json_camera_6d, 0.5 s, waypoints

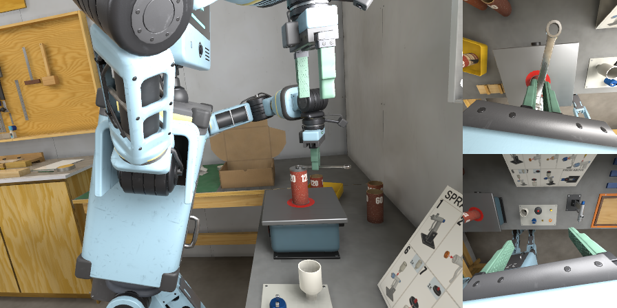R 143 -109 494, 12 97 21, 5 21 -98, 110. L 273 36 923, 12 96 23, -45 26 -85, 13. Base. Camera 531, -12 -97 -21
{"right": {"position": [0.143, -0.109, 0.494], "rotation": [0.992, -0.128, 0.021, 0.048, 0.209, -0.977], "gripper": 0.110}, "left": {"position": [0.273, 0.036, 0.923], "rotation": [0.883, 0.001, -0.470, -0.453, 0.264, -0.851], "gripper": 0.013}, "base": [0.000, 0.000, 0.000]}

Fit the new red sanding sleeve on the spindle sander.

{"right": {"position": [0.141, -0.108, 0.491], "rotation": [0.991, -0.130, 0.021, 0.048, 0.211, -0.976], "gripper": 0.110}, "left": {"position": [0.251, 0.044, 0.899], "rotation": [0.630, 0.096, -0.770, -0.767, 0.228, -0.599], "gripper": 0.000}, "base": [0.000, 0.000, 0.000]}
